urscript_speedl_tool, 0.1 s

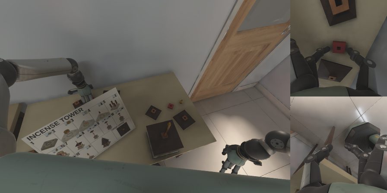R 437 734 96, -1 100 0, -37 0 -93, 30, tips 0 -25 145, 23 101 131, 0 23 146, -23 100 131. L -393 714 479, 0 100 0, -31 0 95, 44, tips 0 32 145, 23 -103 129, 0 -30 146, -23 -103 129. Base. Camera 739, 0 82 57, 100 0 0

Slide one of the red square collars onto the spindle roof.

speedl(in_tool([0.000, 0.000, 0.000, 0.00, 0.00, 0.00]), a=5) # right
rq_move(196) # right
set_thumb([0.000, 0.000, 0.000]) # right
set_index([0.000, 0.000, 0.000]) # right
set_middle([0.000, 0.000, 0.000]) # right
set_ring([0.000, 0.000, 0.000]) # right
speedl(in_tool([-0.003, -0.001, 0.009, 0.00, 0.00, 0.00]), a=5) # left
rq_move(193) # left
set_thumb([0.000, 0.038, 0.001]) # left
set_index([0.000, 0.000, 0.000]) # left
set_middle([0.000, -0.035, 0.000]) # left
set_ring([0.000, 0.000, 0.000]) # left
set_base([0.000, 0.000, 0.00])
